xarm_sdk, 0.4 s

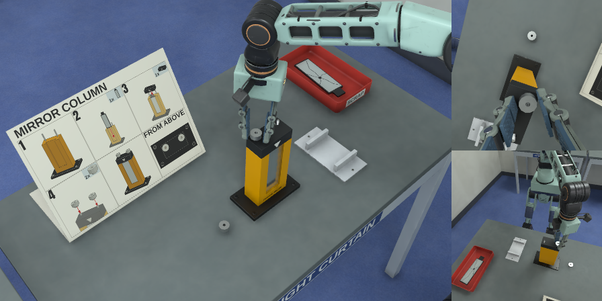R 642 183 247, 1 0 -100, 84 54 1, 33. Base. Camera 85 799 1128, 48 -45 -75, -69 -73 0
arm.set_servo_cartesian([641.9, 183.4, 247.2, 179.5, 0.3, 122.4])
arm.set_gripper_position(205)
base.move(0.0, 0.0, 0.0)

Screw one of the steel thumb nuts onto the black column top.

arm.set_servo_cartesian([642.3, 183.5, 246.2, 179.9, 0.3, 135.4])
arm.set_gripper_position(3)
base.move(0.0, -0.1, 0.0)
